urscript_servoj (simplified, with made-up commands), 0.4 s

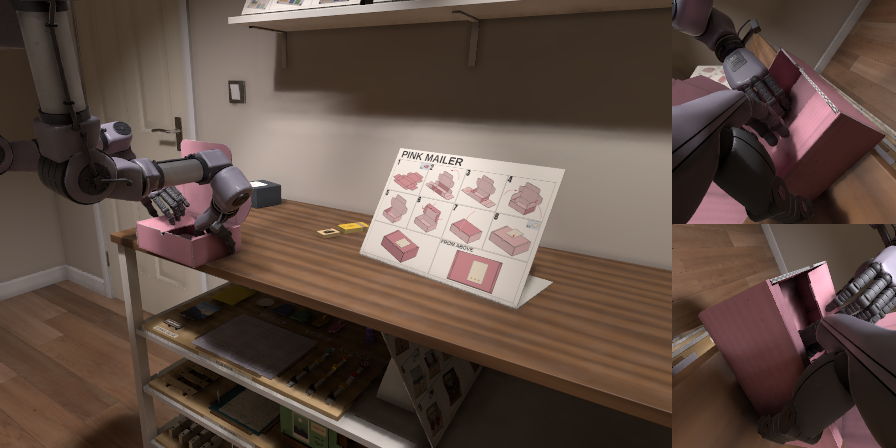R joints 2 -9 88 35 -74 -114, 449 -92 821, 45 8 -89, -15 99 2, 58, tips 15 10 124, 24 83 125, 5 83 125, -14 83 122, -36 84 109. L joints 1 -6 97 40 -82 -102, 438 103 867, 36 -14 -92, 9 99 -11, 70, tips 15 -5 124, 24 -90 125, 5 -89 125, -14 -88 121, -38 -93 108. Torso joints 673. Base. Camera -315 -928 1217, 81 51 -29, 54 -84 2
right: servoj([0.0303, -0.1530, 1.5277, 0.6042, -1.2840, -1.9907])
right: rq_move(102)
right: set_thumb([0.015, 0.010, 0.124])
right: set_index([0.024, 0.083, 0.125])
right: set_middle([0.005, 0.083, 0.125])
right: set_ring([-0.014, 0.083, 0.122])
right: set_little([-0.036, 0.084, 0.109])
left: servoj([0.0139, -0.1012, 1.6924, 0.6940, -1.4387, -1.7794])
left: rq_move(69)
left: set_thumb([0.015, -0.005, 0.124])
left: set_index([0.024, -0.090, 0.125])
left: set_middle([0.005, -0.089, 0.125])
left: set_ring([-0.014, -0.088, 0.121])
left: set_little([-0.038, -0.093, 0.108])
set_torso([0.673])
set_base([0.000, 0.000, 0.0000])

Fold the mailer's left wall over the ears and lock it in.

right: servoj([0.0251, -0.1575, 1.5197, 0.5873, -1.2799, -1.9986])
right: set_thumb([0.015, 0.011, 0.124])
right: set_index([0.024, 0.082, 0.126])
left: servoj([-0.0387, -0.1321, 1.6997, 0.6606, -1.2950, -1.9656])
left: rq_move(107)
left: set_thumb([0.015, -0.012, 0.124])
left: set_index([0.023, -0.081, 0.126])
left: set_middle([0.005, -0.081, 0.125])
left: set_ring([-0.014, -0.080, 0.121])
left: set_little([-0.036, -0.086, 0.110])
set_base([0.000, 0.000, -0.0001])
